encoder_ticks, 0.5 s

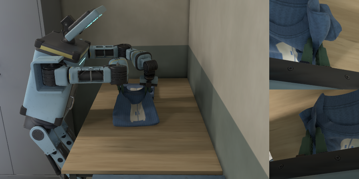R joints 110 3 -96 105 80 -69 16, 358 128 158, 7 29 -96, 100 -4 6, 8. L joints 110 13 -97 74 88 -101 -29, 530 102 154, -10 28 -95, 99 1 -10, 8. Torso joints 457. Base. Camera 532 -1680 831, -4 94 -34, 100 4 -3
3296,2077,957,3238,2961,1263,2227,8,3295,2190,950,2885,3054,901,1715,8,457,0,0,2048

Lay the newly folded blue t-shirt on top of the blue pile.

3297,2042,971,3204,2966,1259,2227,4,3304,2225,954,2916,3054,888,1709,6,457,0,0,2048
